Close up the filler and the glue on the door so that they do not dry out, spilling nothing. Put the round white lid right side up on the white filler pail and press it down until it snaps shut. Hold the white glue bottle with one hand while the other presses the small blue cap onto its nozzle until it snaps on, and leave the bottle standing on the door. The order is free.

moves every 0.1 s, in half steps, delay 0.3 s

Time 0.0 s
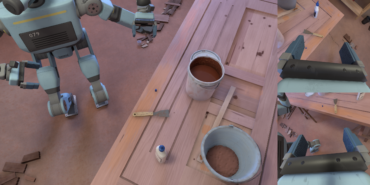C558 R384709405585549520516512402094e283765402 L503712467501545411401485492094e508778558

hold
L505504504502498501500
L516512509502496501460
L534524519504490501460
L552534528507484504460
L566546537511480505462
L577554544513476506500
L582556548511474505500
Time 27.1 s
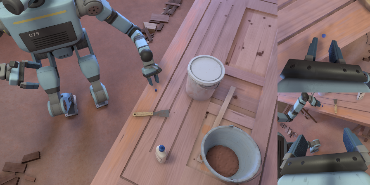C558 R384708405585549520516512402094e283765402 L517797452525581447409500457032e485797566

L512524472
L508520480
L505516489
L502512494
L501508496
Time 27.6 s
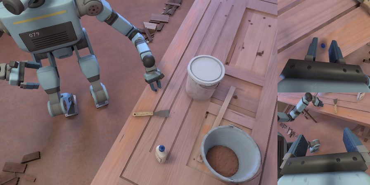C558 R384709405585549520516512402094e283765402 L521803445525581447409500458032e486798560

Le495506496
hold
hold
L500500500500500500468
L500500500
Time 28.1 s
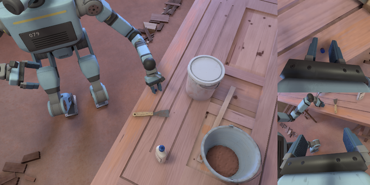C558 R384709405585549520516512402094e283765402 L521805443525581447410500457032e485799559

hold
hold
hold
hold
hold
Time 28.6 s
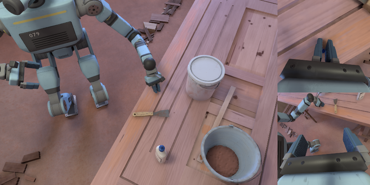C558 R384709405585549520516512402094e283765402 L521805443525581447410500457011e485799559

hold
L500490500
L501478498
L499466489500502500500
L499458477
L500454458500502500500
L500456444500504500500
L499460433500506500500
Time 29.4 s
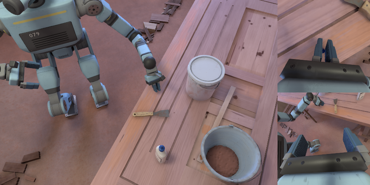C558 R384708405585549520516512402094e283765402 L521799442524581447409500458011e488798555

L499464427e516492419
L500468425500504500500e511492416
L498468422500506500500e510486417
L498468422e508482419
L500468423498504499500e505480420
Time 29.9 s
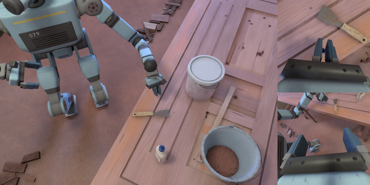C558 R384709405585549520516512402094e283765402 L521787422522582447408500462011e494795535

L500468425498506499500e505480422
L498468424e503476421
L498466422500504500500e500472423
L498466422500506500500e511460430
L498468424498506499500e520450439
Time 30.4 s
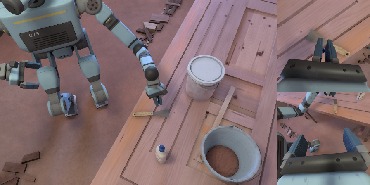C558 R384709405585549520516512402094e283765402 L521779403520581446406500466011e496789512

L500468425498504501500
L502468425499504502500
L498468424500506500500e501452435
L498468424e506442439
L500468425498504499500
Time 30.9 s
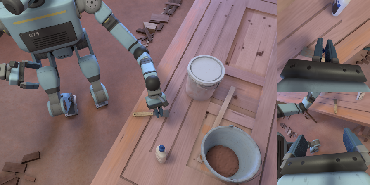C558 R384708405585549520516512402094e283765402 L520770381517582445405500470011e497777492

L500468425498506499500
L498468424
L498472430500504500500e490440445
L500476444e494442457
L501484463498502499500
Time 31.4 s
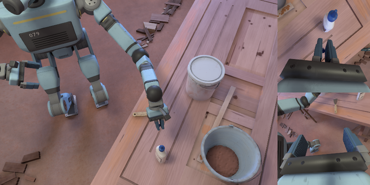C558 R384709405585549520516512402094e283765402 L520761360515582444403500475011e495761474

L499490477
L500498487
hold
hold
hold
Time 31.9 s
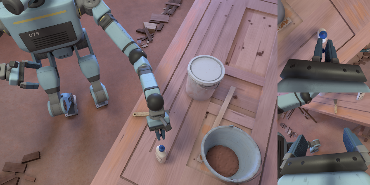C558 R384709405585549520516512402094e283765402 L520756348514581443403500477011e493751466

hold
L501502496
L503502490
L504504480
L506506475
L507508471
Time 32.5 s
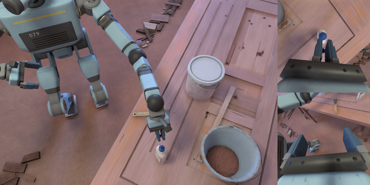C558 R384709405585549520516512402094e283765402 L520757347514581443403500477011e493751465

L507510469
L507510475
L503510484
L502508492
L501504496
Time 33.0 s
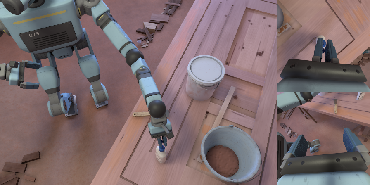C558 R384709405585549520516512402094e283765402 L522759339514581443403500477011e488744459

L500502500
hold
hold
hold
L500500500
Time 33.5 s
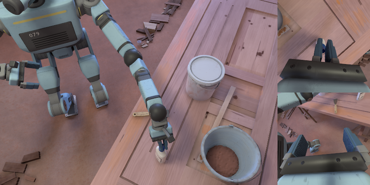C558 R383709405585549520516512402094e283765402 L522760338514581443403500477011e487743458

L501502498
L501504498
L500506500
L500510500
L500512500
L498510499
L500508500
